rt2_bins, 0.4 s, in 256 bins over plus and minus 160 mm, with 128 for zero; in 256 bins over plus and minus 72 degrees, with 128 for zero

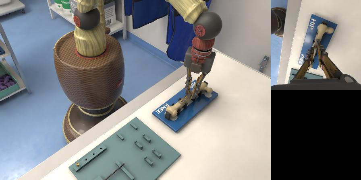R 639 -167 78, 0 0 -100, 100 7 0, 14. Base. Camera 757 -825 730, -34 61 -72, 88 48 0

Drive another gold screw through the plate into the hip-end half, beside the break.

0 131 130 128 127 128 214 227 128 128 128
